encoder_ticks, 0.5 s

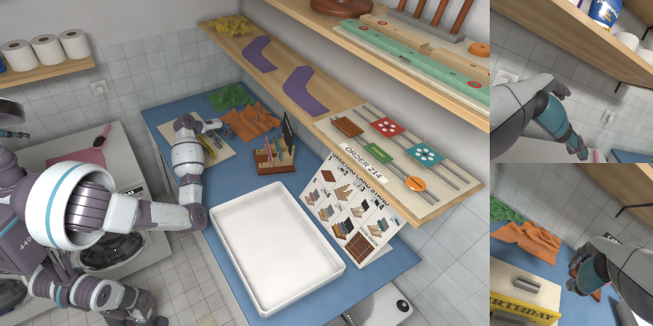R joints 35 21 -19 95 -23 -91 59, 770 -362 135, 19 -26 -95, 61 -73 32, 27, tips 19 45 153, 30 93 155, 6 93 154. L joints -22 32 39 126 46 -26 59, 501 545 292, 83 -42 -37, -54 -75 -37, 119, tips 21 14 152, 30 -130 154, 6 -130 154. Torso joints 569. Base. Camera -379 -734 1201, 67 14 -72, 20 -98 0
2450,2281,1834,3128,1791,1015,2714,27,19,45,153,30,93,155,6,93,154,1800,2413,2488,3486,2566,1748,2716,119,21,14,152,30,-130,154,6,-130,154,569,0,0,2048

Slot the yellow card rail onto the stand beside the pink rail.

2436,2239,1763,3136,1755,1056,2730,27,19,45,153,30,93,155,6,93,154,1800,2412,2488,3486,2565,1747,2716,119,21,13,152,30,-130,154,6,-130,154,569,0,0,2048
